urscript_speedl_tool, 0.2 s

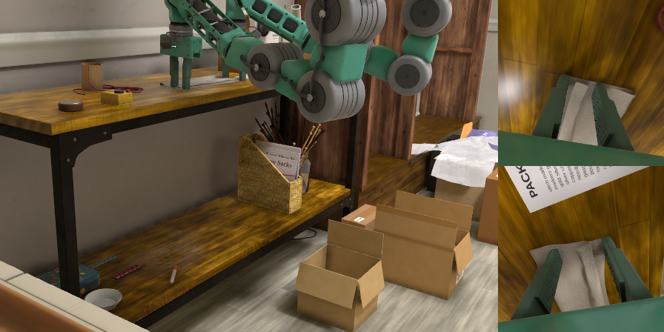R -39 240 1731, -1 100 1, 80 1 -60, 54. L -179 243 1541, -2 100 2, -80 -3 60, 31. Base. Camera 1024, 1 28 96, 100 -3 0

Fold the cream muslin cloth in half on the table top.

speedl(in_tool([0.000, -0.012, -0.003, 0.00, 0.00, 0.00]), a=5) # right
rq_move(105) # right
speedl(in_tool([0.000, 0.000, 0.000, 0.00, 0.00, 0.00]), a=5) # left
rq_move(178) # left
set_base([0.000, 0.000, 0.00])
